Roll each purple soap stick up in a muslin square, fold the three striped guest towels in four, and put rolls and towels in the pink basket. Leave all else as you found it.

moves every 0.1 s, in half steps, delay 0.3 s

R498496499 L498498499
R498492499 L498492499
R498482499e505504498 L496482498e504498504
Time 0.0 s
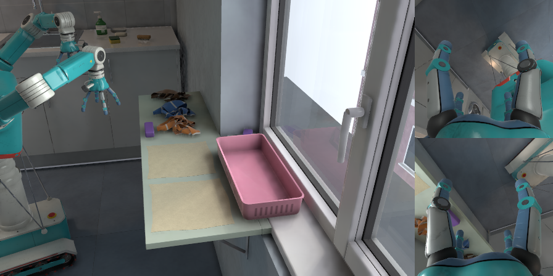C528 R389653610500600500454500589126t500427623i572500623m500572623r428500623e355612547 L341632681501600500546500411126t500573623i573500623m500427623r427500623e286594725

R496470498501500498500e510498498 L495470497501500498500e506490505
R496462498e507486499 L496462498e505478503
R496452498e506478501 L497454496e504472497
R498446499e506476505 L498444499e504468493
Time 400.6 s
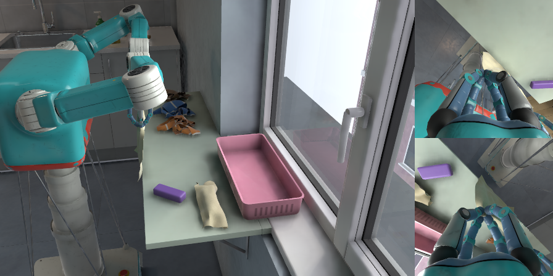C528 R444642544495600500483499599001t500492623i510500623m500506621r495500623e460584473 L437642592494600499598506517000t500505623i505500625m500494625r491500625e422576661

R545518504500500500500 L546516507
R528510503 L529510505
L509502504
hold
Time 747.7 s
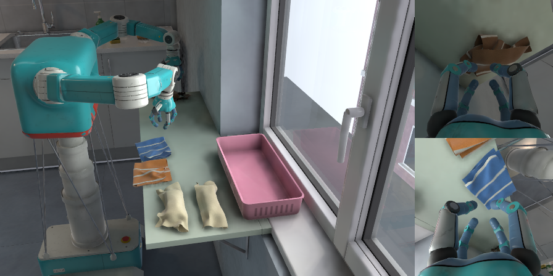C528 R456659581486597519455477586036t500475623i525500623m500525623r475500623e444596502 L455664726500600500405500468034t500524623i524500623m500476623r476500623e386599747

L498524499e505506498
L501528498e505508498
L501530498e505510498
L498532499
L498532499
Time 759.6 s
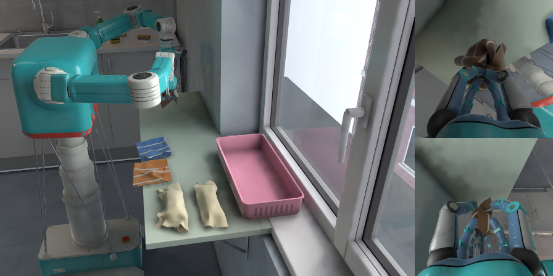C528 R458645621495582557422461549036t500475623i525500623m500525623r475500623e451601518 L455637668501600500533499406005t500507624i511500624m500489623r489500625e411585726

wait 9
L498498499
R496500498498500499500 L498504495
R493504496496502500500 L501512489
R489508495493506501500 L502520483
R490510493493508501500 L502526479
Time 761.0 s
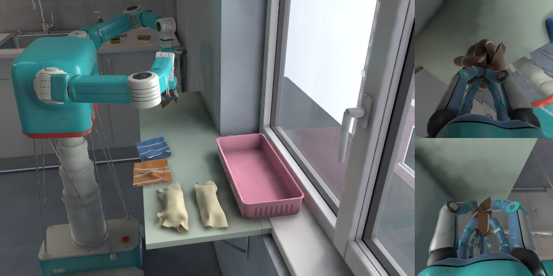C528 R457645621495582557422461549036t500475623i525500623m500525623r475500623e451601518 L455638668501600500533499406005t500507624i511500624m500489623r489500625e411585726

R490512493493506501500 L502526479
R490512493491506500500 L503526477
R489512495491506500500 L502528479
R488512496493506501500 L501528480
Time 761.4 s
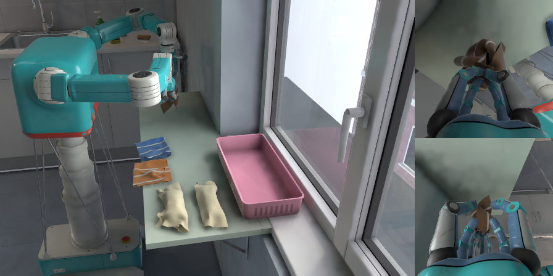C528 R456648619497585553425463554036t500475623i525500623m500525623r475500623e451600519 L456644664500600500533500406005t500507624i511500624m500489623r489500625e415588723

R487512498493508501500 L500528482
R487514498491508500500 L502528487
R487514500491506500500e503492517 L503528495
R487514503491506500500e503490521 L504530502
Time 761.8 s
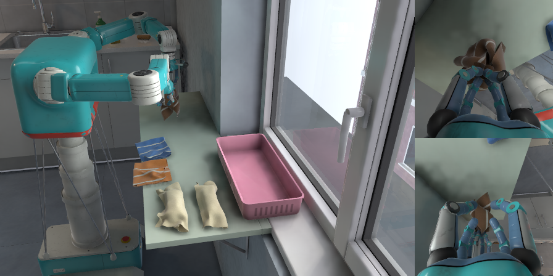C528 R454651618499588547428466560036t500475623i525500623m500525623r475500623e452600521 L457650659500600500533500406005t500507624i511500624m500489623r489500625e418592720

R488514505491508500500 L503532508
R487516507491508500500 L501530512
R487516507491508500500 L502532514
R487514507491508500500 L503530513
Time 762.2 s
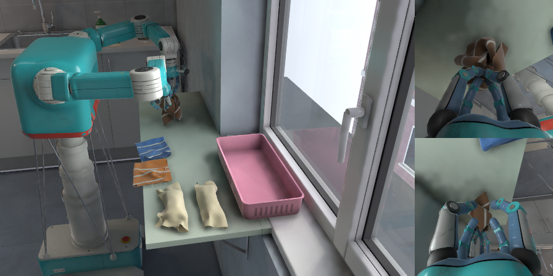C528 R451655619501591541431471566036t500475623i525500623m500525623r475500623e452598525 L458658659500600500533500406005t500507624i511500624m500489623r489500625e419596720

R490510506493506501500 L502524510
R494506504495504502500 L499514506
R496502500 L498506504
hold
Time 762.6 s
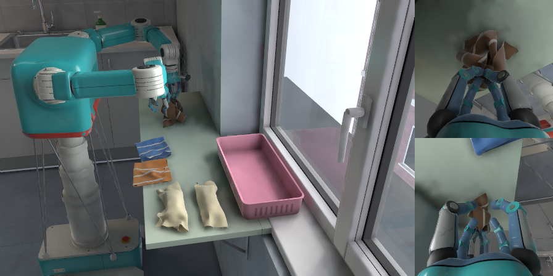C528 R449659620502594535435475572036t500475623i525500623m500525623r475500623e453598530 L459665662500600500533500406005t500507624i511500624m500489623r489500625e418599721

hold
R497498501
hold
hold
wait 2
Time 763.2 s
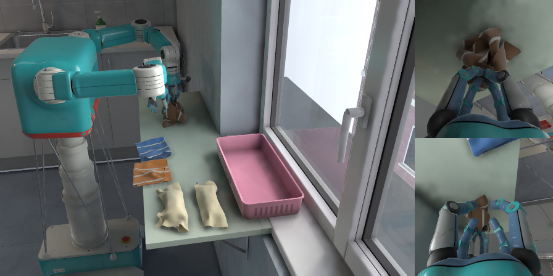C528 R449660620502594534436475573036t500475623i525500623m500525623r475500623e453598531 L459666662501600500533500406005t500507624i511500624m500489623r489500625e418600721

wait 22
R498502504499506502500t500502499i496500498m500496498r503500499
R498508508496514503500t500509496i486500494m500486494r514500495 L500496500497498501500
R498512513494522504500t500503499i495500498m500495498r505500498
R498514517494528504500t500509496i486500494m500486494r514500494 L499498502495500502500
R498516517495530506500t500497502i505500503m500505503r495500502
R498518517495530506500t500502500i497500500m500497500r504500500 L499496502496500503500
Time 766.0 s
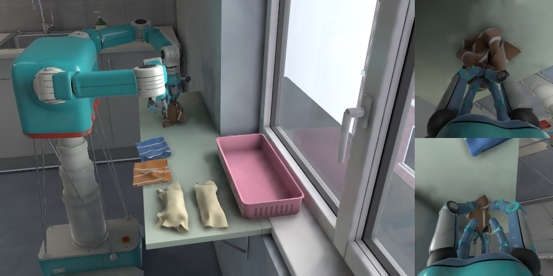C528 R449661622503595532442476578025t500480621i518500621m500518621r481500621e453599534 L459666662500600499534499406005t500507624i511500624m500489623r489500625e418600722

R498518517493530505500t500495503i509500504m500508504r492500504 L500496500495500502500
R500518518493530505500
R498516517493528505500m500506502 L497498501496500500500
R498516517493528505500i503500501 L497496501495500502500
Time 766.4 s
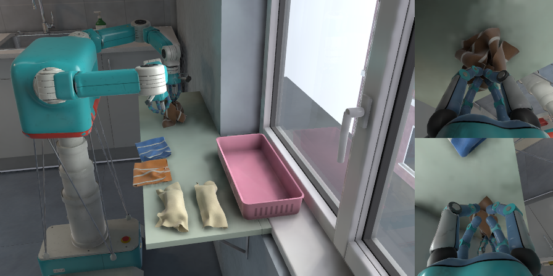C528 R449666625505596527462477590021t500481621i516500621m500516621r484500621e453601541 L459666663498600495534496406005t500507624i511500624m500489623r489500625e417601723

R497518519493530505500 L499496502
R498518517495530506500 L499498502497500501500
R498518517495530506500 L497498501495500502500
R498516517493528505500e493506537 L499496502495500502500
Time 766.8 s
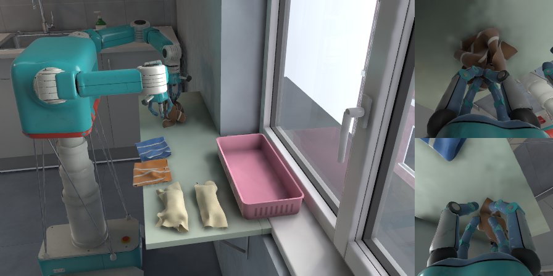C528 R449670629506598520485481597029t500478623i521500623m500521623r479500623e453603549 L459666663498600492534493406005t500507624i511500624m500489623r489500625e416601724

R498516517493528505500e493506532 L499496502495500502500
R500516518493530505500e492510530
R500518518495530506500 L500498500497498501500
R498516517495528506500 L500498500496498500500
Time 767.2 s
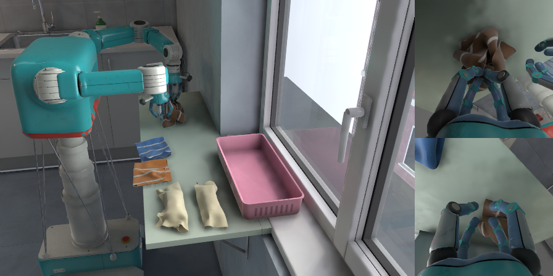C528 R449675633504599513508486599030t500478623i522500623m500522623r479500623e451605556 L459666663496599489533491406005t500507624i511500624m500489623r489500625e416602725

R498514513494522504500 L499498502496500500500
R498508508496516503500 L497496501497500501500
R498502504
hold
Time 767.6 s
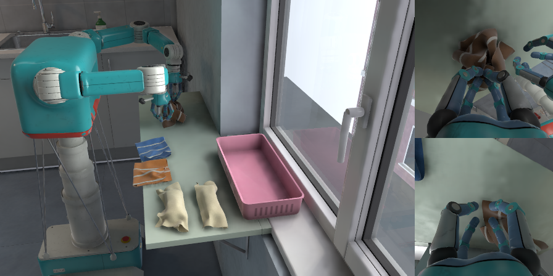C528 R449679637502600508530492595030t500478623i522500623m500522623r479500623e450609563 L459666663496599486534488407005t500507624i511500624m500489623r489500624e415603726

hold
hold
R501502503
R503508508
R504514513
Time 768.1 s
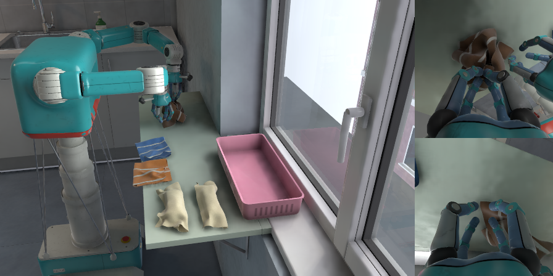C528 R449680637501600507534493594030t500478623i522500623m500522623r479500623e449609563 L459666663495599485534488407005t500507624i511500624m500489623r489500624e415603726

R507516517
R506518519
R507518517
R504520513
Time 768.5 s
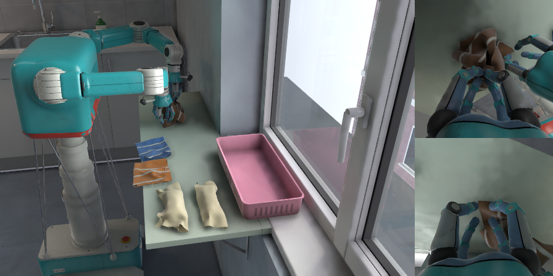C528 R450683640501600507534493594030t500478623i522500623m500522623r479500623e448612566 L459666663495599485534488407005t500507624i511500624m500489623r489500624e415603726

R502520510
R501516507
R500512504
hold
